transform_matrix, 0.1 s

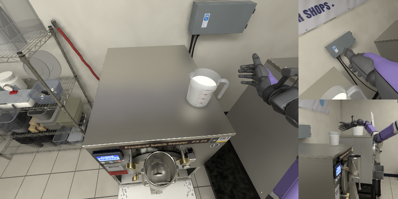R 647 -359 1581, 76 55 -33, 59 -81 1, 0, tips 64 96 79, 23 89 110, 4 93 116, -14 87 111, -33 76 96. Base. Head -5 48. Camera 279 -7 1875, 67 -6 -74, -9 -100 0
matrix: 0.267 0.589 0.763 0.647 0.201 -0.808 0.553 -0.359 0.942 0.006 -0.335 1.581; gripper: 0.000; thumb: 0.064 0.096 0.079; index: 0.023 0.089 0.110; middle: 0.004 0.093 0.116; ring: -0.014 0.087 0.111; little: -0.033 0.076 0.096
base: 0.000 0.000 0.000
head: -0.087 0.837

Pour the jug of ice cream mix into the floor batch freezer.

matrix: 0.146 0.644 0.751 0.623 0.124 -0.765 0.631 -0.359 0.981 0.001 -0.192 1.546; middle: 0.004 0.092 0.116
head: -0.087 0.838
